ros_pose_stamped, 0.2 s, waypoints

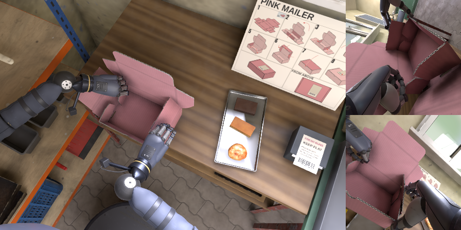R 481 -16 94, 49 1 -87, 87 -1 49, 88, tips 15 -6 124, 19 98 125, 4 95 125, -12 96 122, -28 97 106. L 605 212 68, 59 -5 -81, -12 98 -15, 0, tips 17 -40 103, 20 -52 105, 7 -44 68, -10 -41 60, -22 -41 55. Base. Camera 289 -228 981, 31 22 -93, 46 -89 -6
right_pose: {position: {x: 0.4812, y: -0.0162, z: 0.0936}, orientation: {x: 0.688, y: 0.680, z: 0.184, w: 0.177}}
right_gripper: {position: 0.0875}
right_thumb: {thumb_x: 0.0153, thumb_y: -0.0059, thumb_z: 0.1244}
right_index: {index_x: 0.0188, index_y: 0.0979, index_z: 0.1251}
right_middle: {middle_x: 0.0040, middle_y: 0.0954, middle_z: 0.1254}
right_ring: {ring_x: -0.0124, ring_y: 0.0959, ring_z: 0.1218}
right_little: {little_x: -0.0279, little_y: 0.0968, little_z: 0.1063}
left_pose: {position: {x: 0.6050, y: 0.2120, z: 0.0678}, orientation: {x: -0.079, y: 0.947, z: -0.052, w: 0.306}}
left_gripper: {position: 0.0000}
left_thumb: {thumb_x: 0.0170, thumb_y: -0.0404, thumb_z: 0.1031}
left_index: {index_x: 0.0203, index_y: -0.0516, index_z: 0.1052}
left_middle: {middle_x: 0.0067, middle_y: -0.0440, middle_z: 0.0677}
left_ring: {ring_x: -0.0099, ring_y: -0.0414, ring_z: 0.0602}
left_little: {little_x: -0.0218, little_y: -0.0405, little_z: 0.0546}
base: {forward: 0.0000, left: 0.0000, turn_left: 0.000}

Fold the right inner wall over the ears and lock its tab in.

right_pose: {position: {x: 0.4914, y: -0.0126, z: 0.0884}, orientation: {x: 0.663, y: 0.695, z: 0.203, w: 0.192}}
right_gripper: {position: 0.0338}
right_thumb: {thumb_x: 0.0164, thumb_y: 0.0327, thumb_z: 0.1232}
right_index: {index_x: 0.0204, index_y: 0.0775, index_z: 0.1263}
right_middle: {middle_x: 0.0040, middle_y: 0.0855, middle_z: 0.1252}
right_ring: {ring_x: -0.0124, ring_y: 0.0912, ring_z: 0.1218}
right_little: {little_x: -0.0277, little_y: 0.0931, little_z: 0.1081}
left_pose: {position: {x: 0.6056, y: 0.2136, z: 0.0544}, orientation: {x: -0.078, y: 0.949, z: -0.052, w: 0.300}}
left_thumb: {thumb_x: 0.0176, thumb_y: -0.0395, thumb_z: 0.1046}
left_index: {index_x: 0.0204, index_y: -0.0507, index_z: 0.1068}
left_middle: {middle_x: 0.0068, middle_y: -0.0439, middle_z: 0.0672}
left_ring: {ring_x: -0.0101, ring_y: -0.0418, ring_z: 0.0591}
left_little: {little_x: -0.0207, little_y: -0.0408, little_z: 0.0542}
